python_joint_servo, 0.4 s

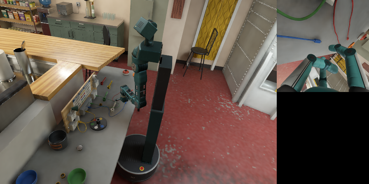R joints 44 -16 110 -1 -93 48, 221 -238 63, -2 -65 -76, -2 -76 65, 40, tips 0 30 107, 24 14 152, -24 14 152. Torso joints 754. Base. Camera -64 1150 1269, 9 -79 -61, -98 -18 8
arm.servo_j([0.771, -0.284, 1.921, -0.013, -1.628, 0.834])
arm.gripper.move(0.040)
arm.move_thumb(0.000, 0.030, 0.107)
arm.move_index(0.024, 0.014, 0.152)
arm.move_middle(-0.024, 0.014, 0.152)
torso.move(0.754)
base.move(0.000, 0.000, 0.000)

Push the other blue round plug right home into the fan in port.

arm.servo_j([0.748, -0.256, 1.828, -0.012, -1.582, 0.857])
arm.move_thumb(0.000, 0.030, 0.106)
arm.move_middle(-0.023, 0.014, 0.152)
